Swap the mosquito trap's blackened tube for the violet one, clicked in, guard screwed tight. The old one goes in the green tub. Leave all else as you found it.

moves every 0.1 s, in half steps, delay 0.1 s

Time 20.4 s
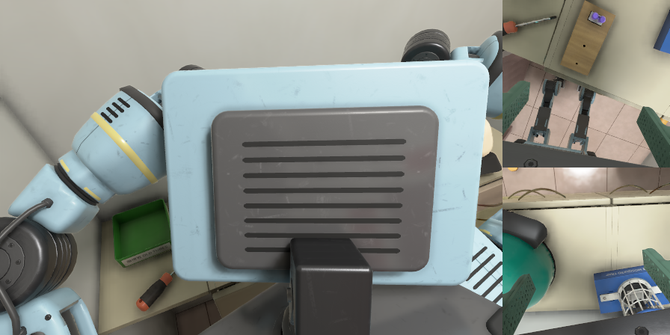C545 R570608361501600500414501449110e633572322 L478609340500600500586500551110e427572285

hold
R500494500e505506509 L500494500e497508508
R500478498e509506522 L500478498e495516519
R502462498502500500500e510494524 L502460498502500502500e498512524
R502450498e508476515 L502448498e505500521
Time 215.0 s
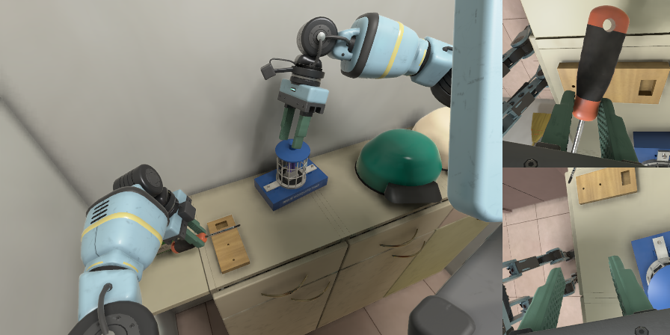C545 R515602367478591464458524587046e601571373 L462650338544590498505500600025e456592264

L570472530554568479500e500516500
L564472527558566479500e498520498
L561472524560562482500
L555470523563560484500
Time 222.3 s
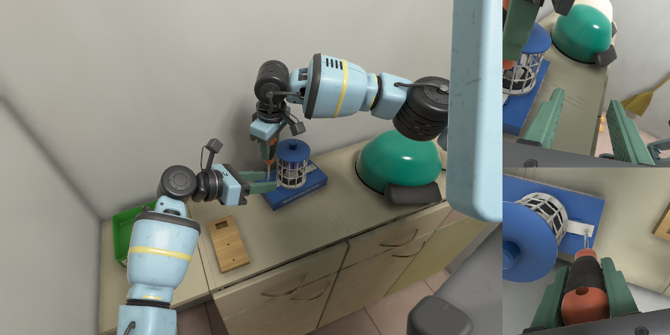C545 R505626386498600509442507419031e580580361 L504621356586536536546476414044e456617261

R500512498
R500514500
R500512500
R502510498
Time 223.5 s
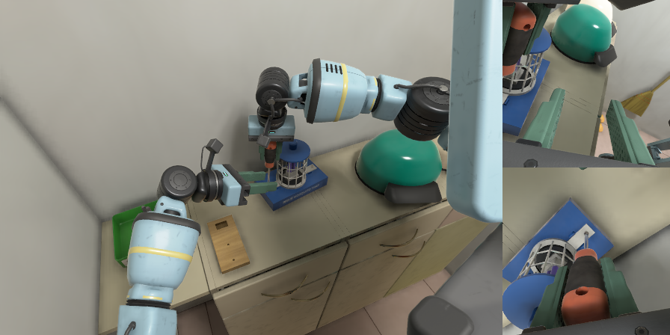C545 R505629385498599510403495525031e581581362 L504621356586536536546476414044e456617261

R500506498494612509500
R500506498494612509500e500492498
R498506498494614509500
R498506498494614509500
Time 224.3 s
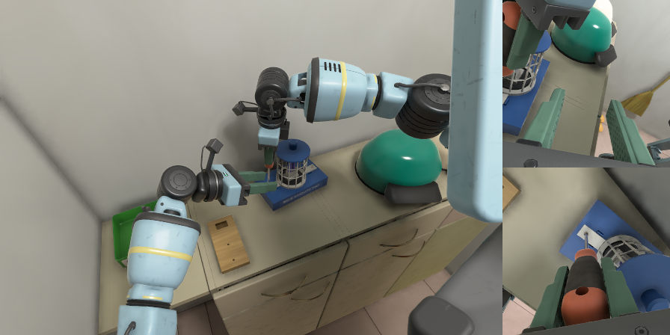C545 R505629385498599510529491595031e581579361 L504621356586536536546476414044e456617261

R500506500496612512500
R500506500494612511500
R498504500494614509500
R498504500494614509500
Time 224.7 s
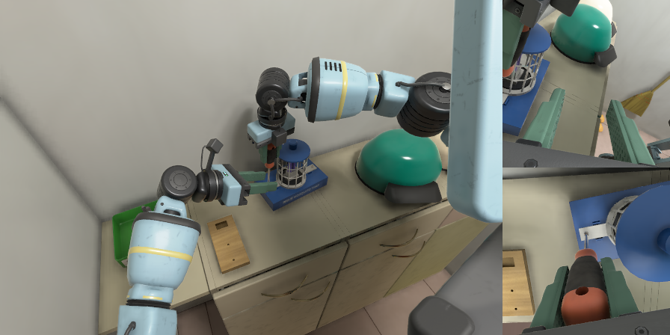C545 R505629385498599510595499531031e581578361 L504621356586536536546476414044e456617261

R498504500496614510500
R500504500496614510500
R500504500496604510500
R500500500497560506500
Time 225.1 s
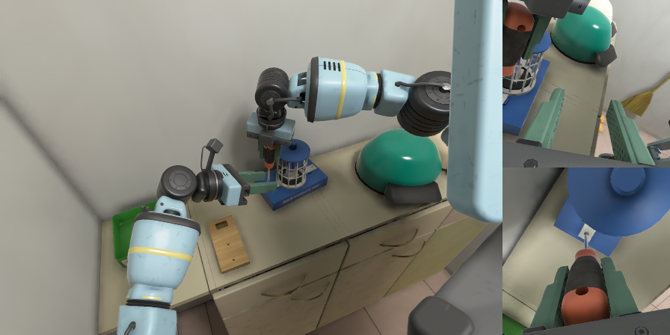C545 R505629385498599510587507451031e581577361 L504621356586536536546476414044e456617261

R498494500498508500500
R498494500501454496500
R500496498503416494500e500494500
R502498500503400492500
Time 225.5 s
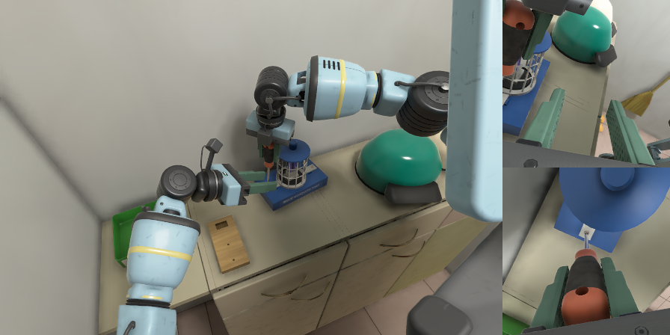C545 R505629385498600509597504475031e581577361 L504621356586536536546476414044e456617261

R500498500504392490500
R500504498504388490500
R498500500506388491500
R500498500504388490500
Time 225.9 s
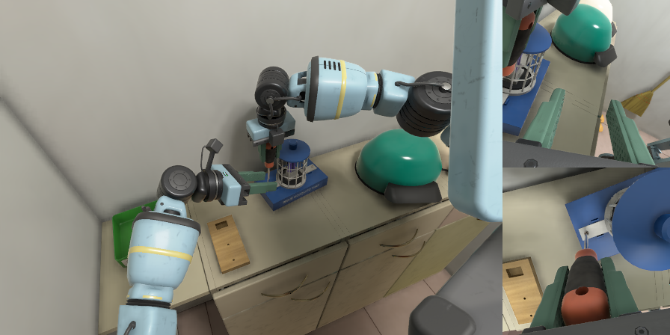C545 R505629385498600510584496555031e581578361 L504621356586536536546476414044e456617261

R500498500504388490500
R500498500504388490500
R502500500504388490500
R502500500504388490500
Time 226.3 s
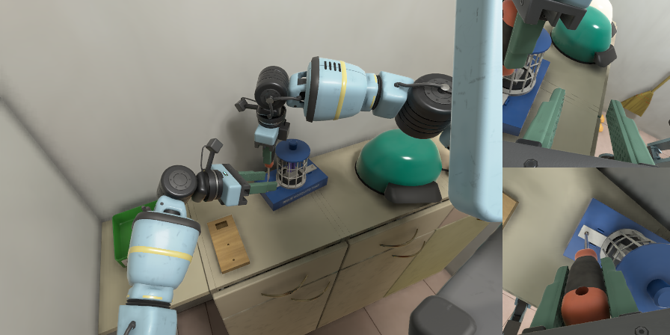C545 R505628385498600510524491597031e580579361 L504621356586536536546476414044e456616261

R500500500504388490500
R500500500504388490500
R500498500504388490500
R502498500504388490500
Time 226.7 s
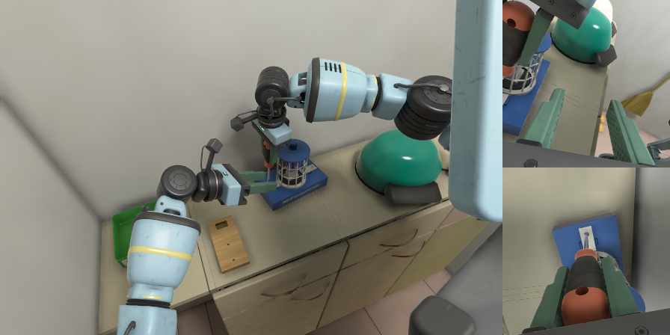C545 R505628385498600510433492574031e581580362 L504621356586536536546476414044e456616261

R502500500504390490500
R500500500504388490500 L500500500
R500500500504388490500
R500500500504388490500
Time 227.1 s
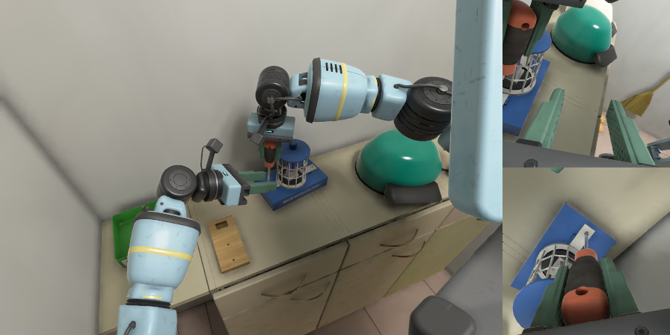C545 R505629385498600510400498499031e581581362 L504621356586536536546476414044e456616261

R500498500504388490500
R500498500504388490500
R500500500504396490500
R500504500503434494500
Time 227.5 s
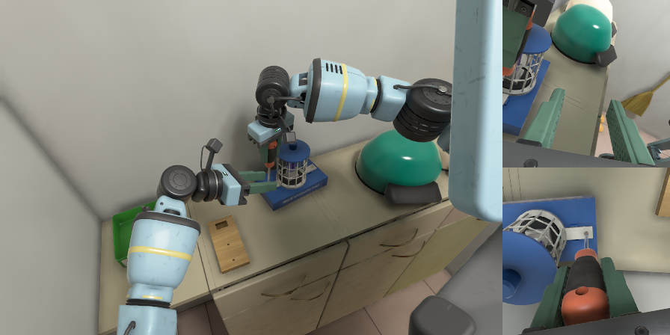C545 R505629385498600510434506425031e581582362 L504621356586536536546476414044e456616261

R500508500500486498500
R500506500497544504500
R500504498497590508500
R500504498496608510500e502492500
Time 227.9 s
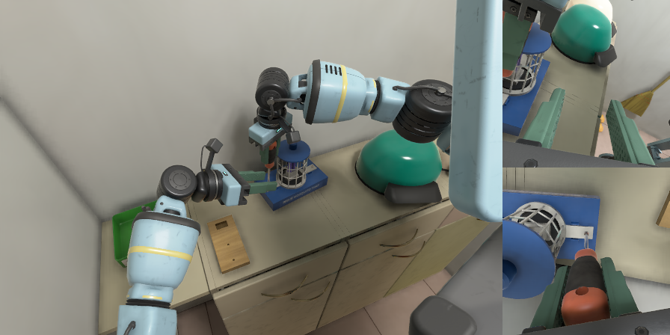C545 R505629385498599510417504444031e581582362 L504621356586536536546476414044e456616261

R500504500494612509500
R500504500494612509500
R500504498496612510500
R500504498496612510500
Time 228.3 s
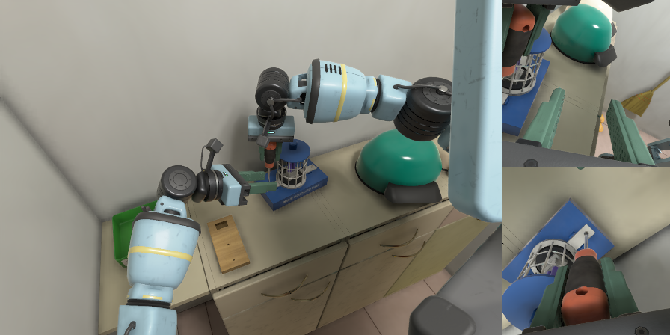C545 R505629385498599510403496525031e581581362 L504621356586536536546476414044e456617261

R500504500494612509500
R500504500494612509500
R500504498494614509500
R500504498496614510500
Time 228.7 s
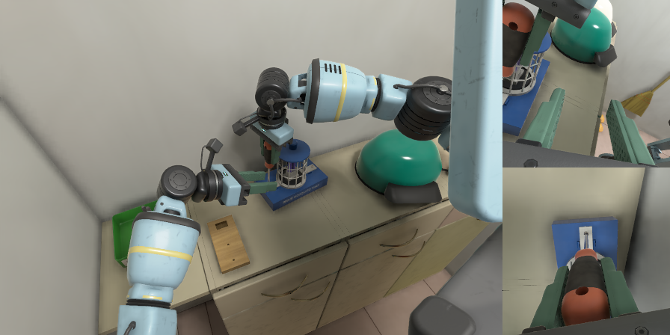C545 R505629385498599510456490589031e581580362 L504621356586536536546476414044e456617261

R500504498496614510500
R498504500494612509500
R498504500494612511500e498492498
R498504498496612510500
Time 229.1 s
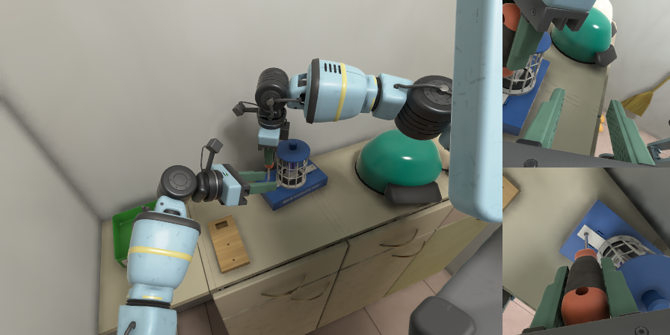C545 R505629385498599510540492591031e581579361 L504621356586536536546476414044e456617261

R498504498496612510500
R500504500494612509500
R500504500494614511500
R500504500496614510500
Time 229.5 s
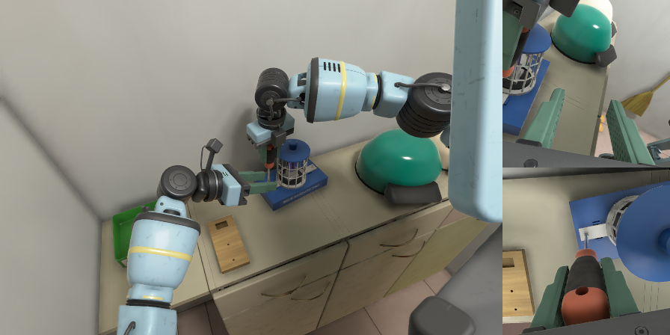C545 R505629385498599510592498540031e581578361 L504621356586536536546476414044e456617261

R498504500496612510500
R498504500494612509500
R500504500496604510500
R500504500497564506500
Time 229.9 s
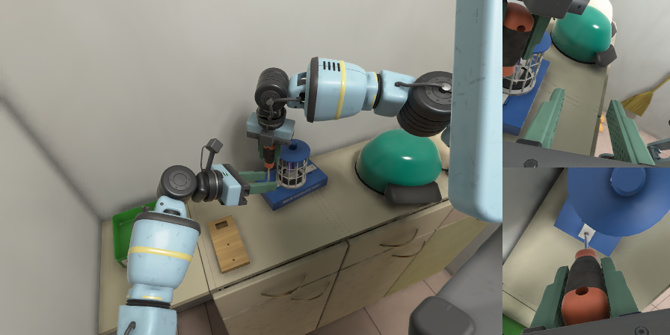C545 R505629385498599510586507450031e581577361 L504621356586536536546476414044e456617261

R500504500498522502500
hold
hold
R500500500500494500500
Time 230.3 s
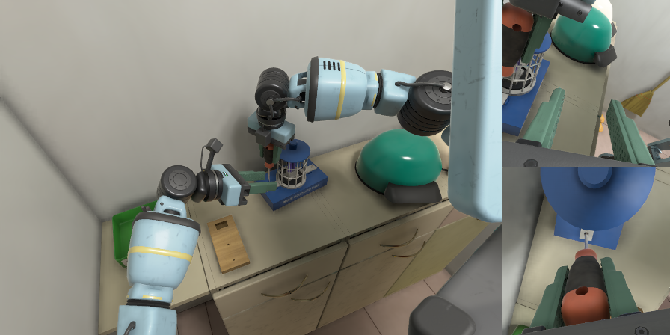C545 R505629385498599510581507442031e581577361 L504621356586536536546476414044e456617261

R500494500500482498500
R500494500501450496500
R498496500503418492500
R500500500504398490500
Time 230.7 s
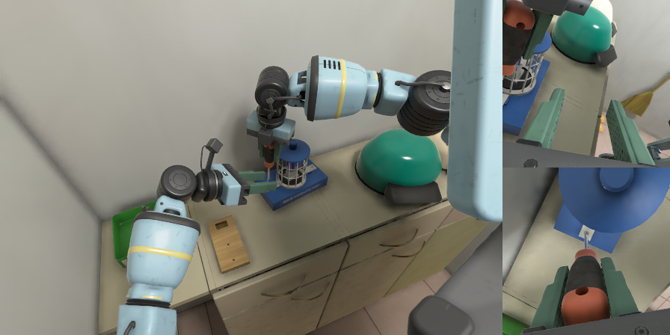C545 R505629385498600510597504475031e580577360 L504621356586536536546476414044e456617261

R500498498504392490500
R500498500504388490500
R500500500503388492500
R500500498503388492500
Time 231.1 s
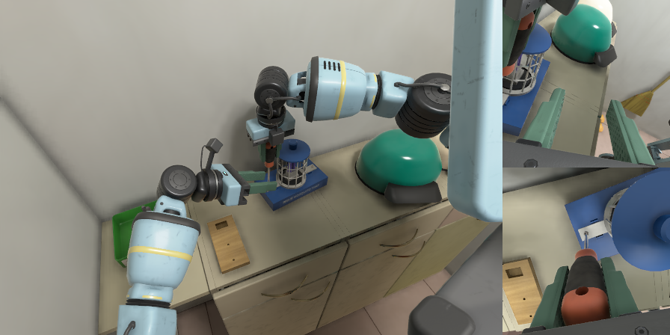C545 R505629385499600510589497546031e580578361 L504621356586536536546476414044e456617261

R502500500504388490500
R500500500504388490500
R500500500504388490500
R500498500506388491500
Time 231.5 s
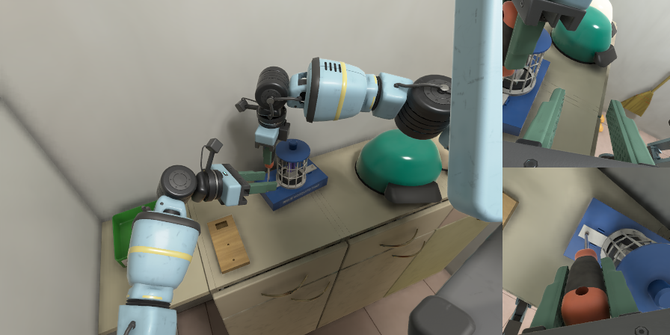C545 R505629385498600509524491597031e581579361 L504621356586536536546476414044e456617261

R500498500504388490500e502496498
R502500500504388490500
R500498500504388490500
R500498500504388490500
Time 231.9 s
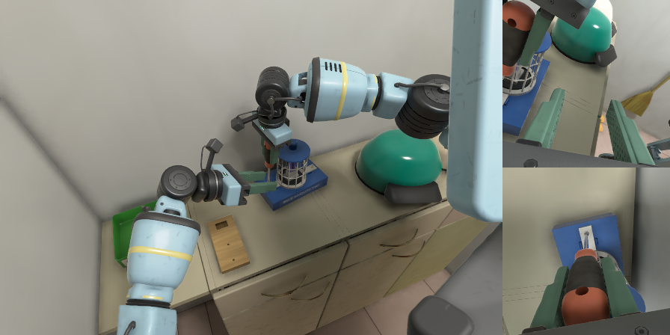C545 R505629385498599510434491574031e581580362 L504621356586536536546476414044e456617261

R500500500504388490500
R502500500504388490500
R500498500504388490500
R500500500504388490500
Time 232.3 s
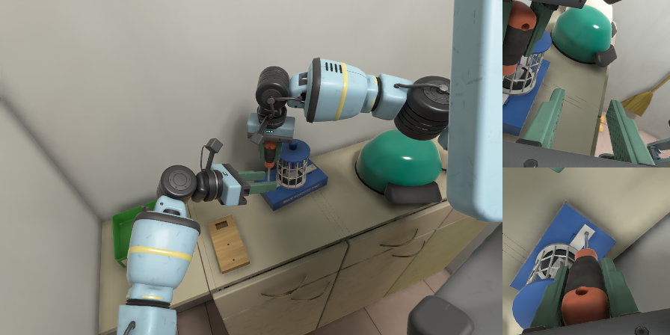C545 R505628385498600510400498498031e581581362 L504621356586536536546476414044e456617261

R500500500504390490500
R500500502504388490500
R500500500504396490500
R500504500503434494500
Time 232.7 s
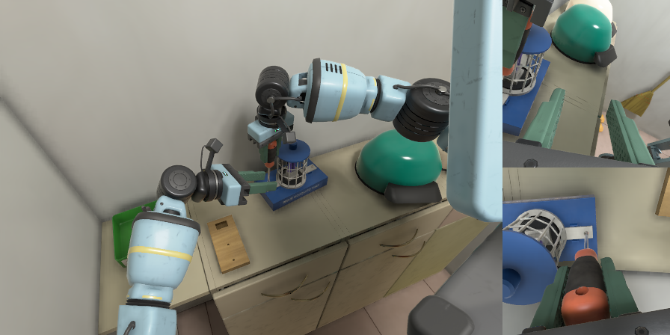C545 R505629385498600509427505432031e581581362 L504621356586536536546476414044e456617261

R500508500502486498500
R500506500499544504500
R500504500497590508500
R500504500494610509500
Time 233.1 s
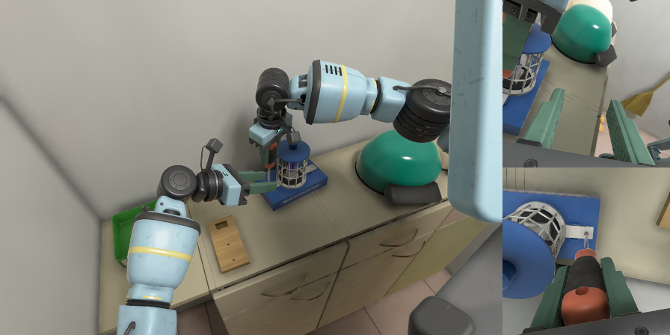C545 R505629385498599510418504444031e581582362 L504621356586536536546476414044e456617261

R500504500494614509500
R500504498496614510500e502490498
R500504498496614510500
R500504500494614509500
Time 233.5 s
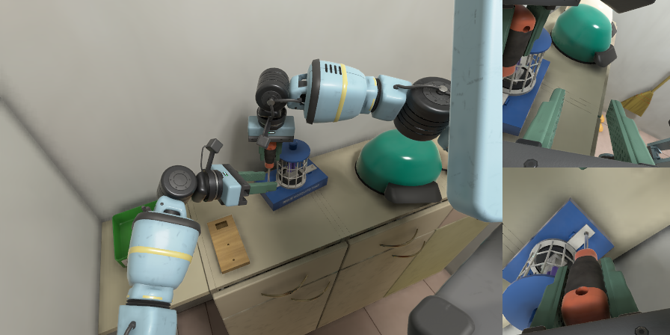C545 R505629385498599510401497515031e581581362 L504621356586536536546476414044e456617261

R500504500494614509500
R500504498496612510500
R500504498496614510500
R500504500494614509500
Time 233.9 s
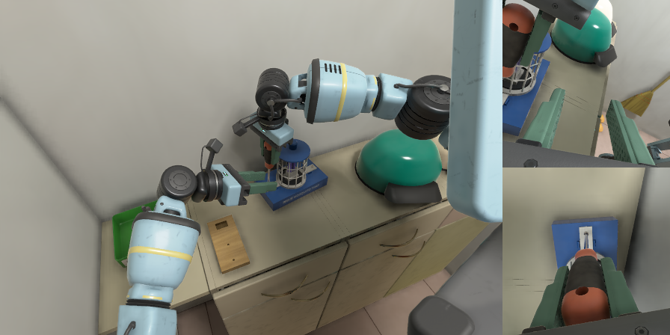C545 R505629385498599510447490584031e581580362 L504621356586536536546476414044e456617261

R500504500494612509500
R500504500496612510500
R498504500496614510500
R498504500494614509500
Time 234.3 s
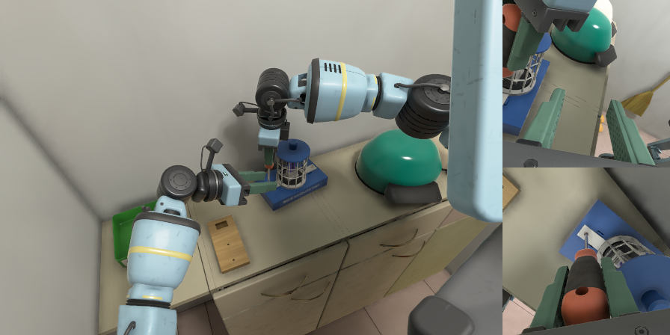C545 R505629385498599510539492592031e581579361 L504621356586536536546476414044e456617261

R500504500496612510500
R500504500496612510500
R500504500496612510500
R500504500496614510500
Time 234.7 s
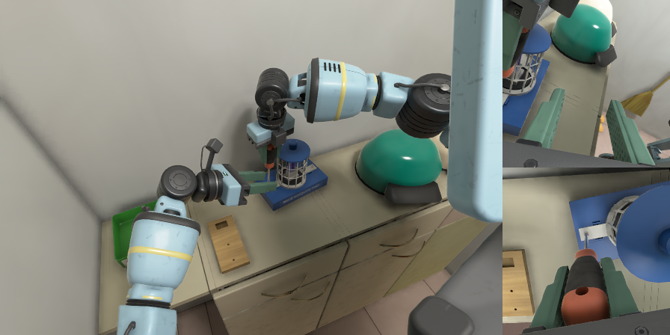C545 R505629385498599510595499531031e581579361 L504621356586536536546476414044e456617261

R500504500496614510500
R500504500496612510500e499490496
R500504500496604510500
R500500500497562506500
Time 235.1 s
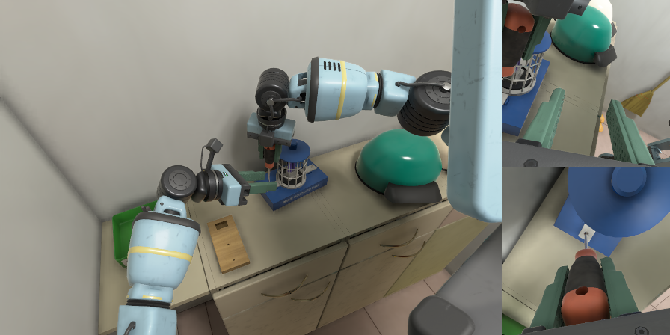C545 R505630385498599510587507451031e581577361 L504621356586536536546476414044e456617261

R498494500498506500500
R498494500501454496500
R500496500503418492500
R502498500504398490500
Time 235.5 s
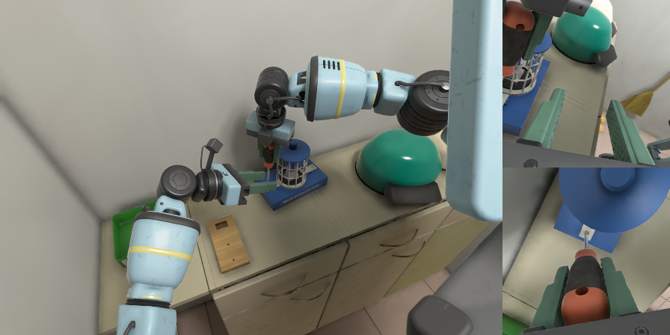C545 R505629385498600510597504475031e580577361 L504621356586536536546476414044e456617261

R500498498504392490500
R500500500503390492500
R500500500504388490500
R500500500504388490500
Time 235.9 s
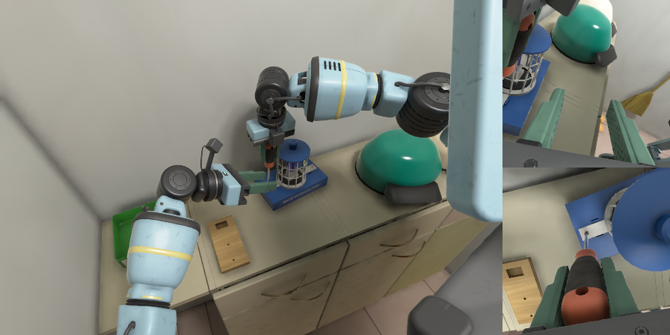C545 R505629385498600510584496555031e581578361 L504621356586536536546476414044e456617261

R500498498504388490500
R500500500504388490500
R500500500504388490500
R500500500504388490500
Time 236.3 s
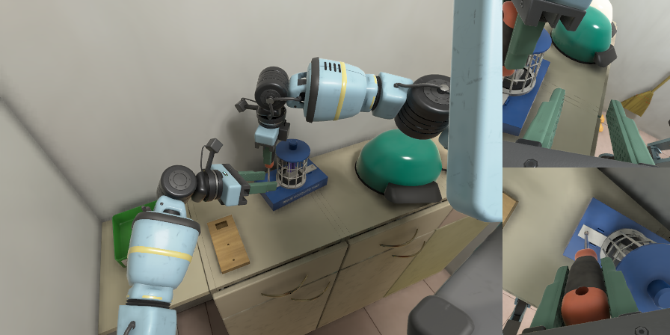C545 R505629385499600510513491599031e581580361 L504621356586536536546476414044e456617261

R502498500504388490500
R502498500504388490500
R500498500504388490500
R500500500504390490500
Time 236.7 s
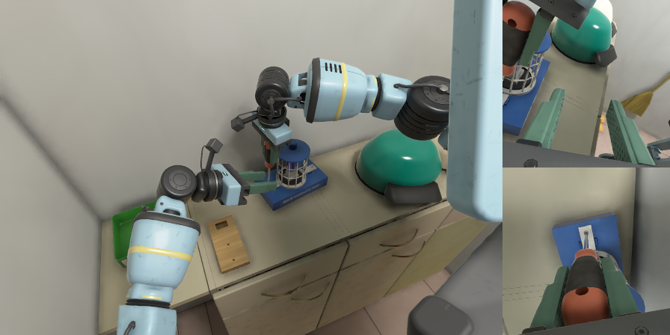C545 R505629385498599510433492574031e581580362 L504621356586536536546476414044e456617261

R500500500504390490500
R500500502504388490500
R500500500504388490500
R500500500504388490500
